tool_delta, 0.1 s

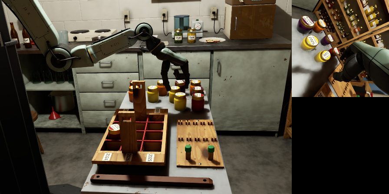R 113 399 1070, 7 95 -32, 97 1 24, 37, tips 20 18 149, 20 95 150, 8 52 90, -13 48 80. Base. Camera 531, -2 38 92, 100 5 0

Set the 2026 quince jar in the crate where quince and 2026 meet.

R535521496499496500501t500500500i500500500m500500500r500500500 B500500500
